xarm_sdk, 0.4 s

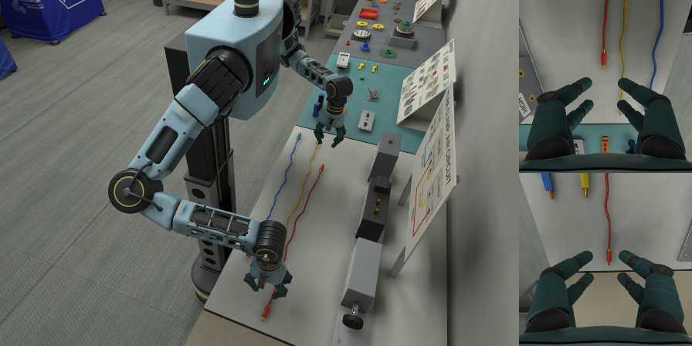R 273 -408 116, 0 3 -100, 100 -2 0, 34, tips 19 -24 131, 19 26 131, -19 26 131, -19 -26 131. L 289 212 129, -1 -3 -100, -100 1 0, 34, tips 19 24 131, 19 -26 131, -19 -26 131, -19 26 131. Base. Camera 383 -790 949, -24 65 -72, 93 36 2
right.set_servo_cartesian([273.0, -407.8, 116.4, 180.0, -1.8, 89.1])
right.set_gripper_position(260)
right.move_thumb(18.6, -24.5, 131.3)
right.move_index(18.6, 25.9, 131.5)
right.move_middle(-18.6, 25.9, 131.5)
right.move_ring(-18.6, -26.0, 131.5)
left.set_servo_cartesian([289.2, 212.0, 129.1, 179.7, -1.5, -90.7])
left.set_gripper_position(262)
left.move_thumb(18.6, 24.5, 131.3)
left.move_index(18.6, -26.1, 131.4)
left.move_middle(-18.6, -26.1, 131.4)
left.move_ring(-18.6, 26.0, 131.5)
base.move(0.0, 0.0, 0.0)

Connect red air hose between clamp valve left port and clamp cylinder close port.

right.set_servo_cartesian([278.7, -409.8, 75.9, 179.9, -1.8, 89.0])
right.set_gripper_position(64)
right.move_thumb(18.6, -15.0, 129.2)
right.move_index(18.6, 13.0, 127.9)
right.move_middle(-18.6, 13.0, 127.9)
right.move_ring(-18.6, -13.5, 127.9)
left.set_servo_cartesian([283.7, 161.2, 82.2, 179.8, -1.7, -90.8])
left.set_gripper_position(73)
left.move_thumb(18.6, 15.0, 129.2)
left.move_index(18.6, -13.6, 127.9)
left.move_middle(-18.6, -13.6, 127.9)
left.move_ring(-18.6, 12.6, 127.9)
base.move(-0.2, -0.1, 0.0)
